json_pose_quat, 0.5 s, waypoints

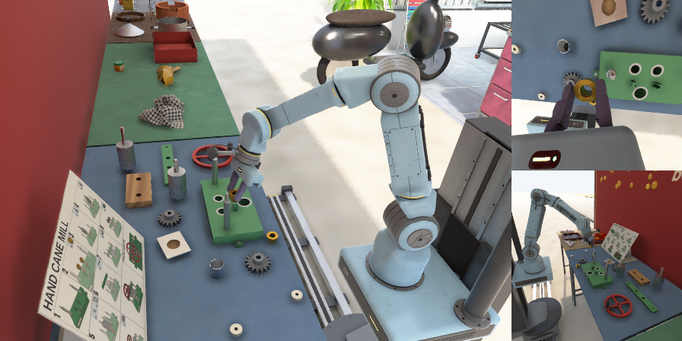R 511 -167 1000, 39 9 -92, 26 -97 1, 32. Base. Camera 686 677 1650, -22 -79 -57, -97 24 5
{"arm": {"position": [0.511, -0.167, 1.000], "rotation": [0.022, -0.970, -0.128, -0.205], "gripper": 0.032}, "base": [0.000, 0.000, 0.000]}

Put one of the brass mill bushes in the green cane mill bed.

{"arm": {"position": [0.520, -0.255, 0.969], "rotation": [0.022, -0.970, -0.130, -0.205], "gripper": 0.022}}
